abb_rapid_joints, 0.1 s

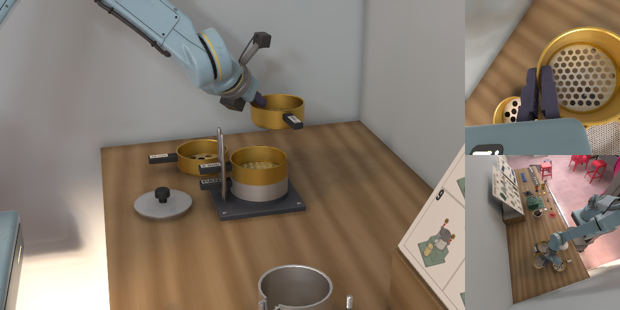R joints -60 50 -48 104 112 48 55, 624 340 130, 59 52 -62, 67 -74 1, 5. Torso joints 491. Camera 350 -822 552, 17 90 -41, 98 -20 -3
MoveAbsJ [-59.5,50.1,-47.6,104.2,111.7,47.9,54.7], vmax, fine, tool0;
g_MoveTo 4.9;
Set_torso [491.2];

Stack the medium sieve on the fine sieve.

MoveAbsJ [-63.9,49.9,-50.7,105.8,118.8,39.6,61.4], vmax, fine, tool0;
g_MoveTo 0.0;
